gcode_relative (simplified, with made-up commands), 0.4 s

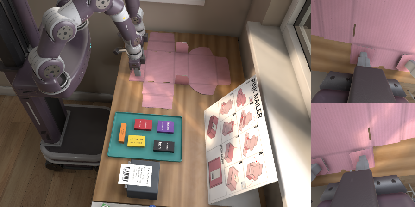R 375 31 762, 9 1 -100, -2 -100 -1, 0. L 378 184 763, 9 0 -100, -2 -100 0, 0. Base. Camera 472 -904 1766, 0 60 -80, 100 5 4

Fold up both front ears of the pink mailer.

T1 G91 G1 X-0.6 Y-25.3 Z34.7 A0.0 B0.0 C0.0 S0.1
T2 G91 G1 X0.4 Y25.9 Z34.7
